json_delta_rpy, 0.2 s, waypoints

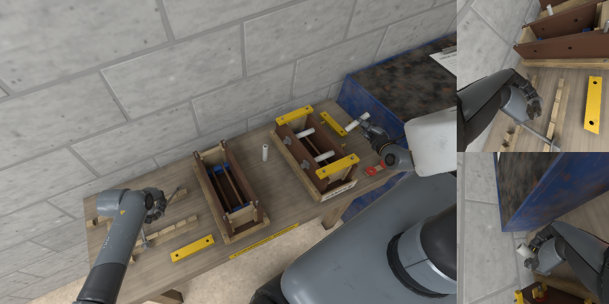R 423 -547 137, 99 7 10, 12 -72 -68, 16, tips 17 28 124, 25 60 125, 6 61 124, -13 42 57. L 537 283 141, -12 16 -98, -62 76 20, 16, tips 16 -27 123, 25 -60 125, 6 -60 124, -13 -42 57. Base. Camera 99 185 931, 52 -23 -82, -53 -84 -10

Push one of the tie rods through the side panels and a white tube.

{"right": {"position": {"x": 13.1, "y": 15.2, "z": 17.5}, "rotation": {"roll": 12.6, "pitch": -1.9, "yaw": -1.2}, "grip": 0.01, "thumb": {"thumb_x": 4.5, "thumb_y": 31.1, "thumb_z": -12.1}, "index": {"index_x": -1.0, "index_y": -17.9, "index_z": -7.0}, "middle": {"middle_x": 0.0, "middle_y": -14.8, "middle_z": -7.2}, "ring": {"ring_x": 0.2, "ring_y": -0.7, "ring_z": 0.7}}, "left": {"position": {"x": -5.3, "y": 5.1, "z": -3.3}, "rotation": {"roll": -3.8, "pitch": -3.6, "yaw": -10.9}, "grip": 0.02, "thumb": {"thumb_x": 4.4, "thumb_y": -30.5, "thumb_z": -11.9}, "index": {"index_x": -1.0, "index_y": 17.8, "index_z": -7.1}, "middle": {"middle_x": 0.0, "middle_y": 13.7, "middle_z": -6.7}, "ring": {"ring_x": 0.2, "ring_y": 0.8, "ring_z": 0.5}}, "base": {"forward": 0.1, "left": 0.0, "turn_left": 0.0}}
